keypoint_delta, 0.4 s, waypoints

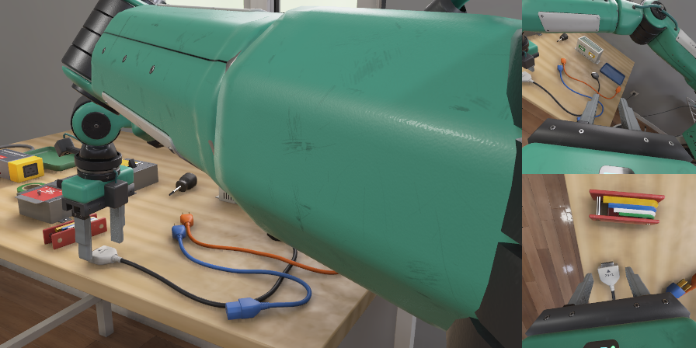R -260 362 763, -7 100 4, 45 0 89, 61. L -32 136 566, 34 50 80, 93 -30 -22, 38. Camera 392, 0 30 95, 100 0 0

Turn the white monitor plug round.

R499516500500500501500500501 L508519509484478522486488510
